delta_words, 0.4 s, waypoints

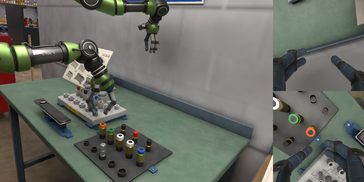R -115 337 725, -4 100 -1, -100 -4 0, 25, tips 0 -22 145, 12 21 146, -12 20 147. L 86 128 1149, 0 100 0, -39 0 92, 53, tips 0 36 146, 12 -34 147, -12 -34 147. Base. Camera 440, 3 32 95, 100 -9 0

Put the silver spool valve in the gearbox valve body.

R right 43 down 29 near 159 tipaway 1 cw 4 tipleft 1 close 1t500500500i500500500m500500500 L right 0 tipaway 0 open 1t500501500i500500500m500499500 B500500500
